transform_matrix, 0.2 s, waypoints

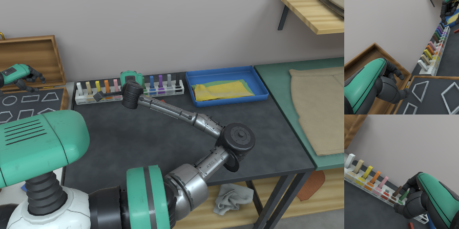R 618 -184 920, 45 1 -89, 89 -3 45, 14, tips 15 27 124, 15 67 125, 7 43 74, -10 41 66, -21 39 60. L 695 144 926, 31 -36 -88, -57 67 -47, 12, tips 15 -28 125, 16 -67 126, 6 -43 74, -10 -40 66, -22 -39 59. Base. Camera -183 -200 1593, 69 -13 -72, -18 -98 1
right matrix: 0.020 0.894 0.448 0.618 0.999 -0.029 0.014 -0.184 0.026 0.447 -0.894 0.920; gripper: 0.014; thumb: 0.015 0.027 0.124; index: 0.015 0.067 0.125; middle: 0.007 0.043 0.074; ring: -0.010 0.041 0.066; little: -0.021 0.039 0.060
left matrix: -0.758 -0.575 0.309 0.695 -0.653 0.668 -0.357 0.144 -0.002 -0.472 -0.882 0.926; gripper: 0.012; thumb: 0.015 -0.028 0.125; index: 0.016 -0.067 0.126; middle: 0.006 -0.043 0.074; ring: -0.010 -0.040 0.066; little: -0.022 -0.039 0.059
base: 0.000 0.000 0.000

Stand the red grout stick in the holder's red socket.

right matrix: 0.124 0.887 0.444 0.614 0.988 -0.152 0.027 -0.198 0.091 0.435 -0.896 0.915; thumb: 0.015 0.026 0.124; index: 0.015 0.068 0.125; middle: 0.006 0.043 0.074
left matrix: -0.757 -0.575 0.309 0.695 -0.653 0.669 -0.356 0.143 -0.002 -0.472 -0.882 0.926; thumb: 0.015 -0.027 0.125; ring: -0.010 -0.040 0.065; little: -0.021 -0.039 0.059
